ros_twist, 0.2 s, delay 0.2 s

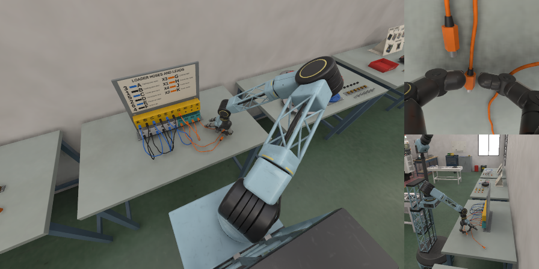R 622 -267 21, 14 -10 -99, 85 52 7, 15, tips 0 -20 158, 30 125 157, 0 18 160, -30 124 157. Base. Camera 9 172 914, 57 -25 -78, -41 -91 0

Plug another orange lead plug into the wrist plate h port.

twist: {linear: {x: -0.002, y: 0.001, z: -0.015}, angular: {x: 0.00, y: 0.00, z: 0.00}}
gripper: {position: 0.005}
thumb: {thumb_x: 0.000, thumb_y: 0.008, thumb_z: 0.000}
index: {index_x: 0.000, index_y: 0.000, index_z: 0.000}
middle: {middle_x: 0.000, middle_y: -0.010, middle_z: 0.000}
ring: {ring_x: 0.000, ring_y: 0.000, ring_z: 0.000}
cmd_vel: {linear: {x: 0.000, y: 0.000}, angular: {z: 0.00}}
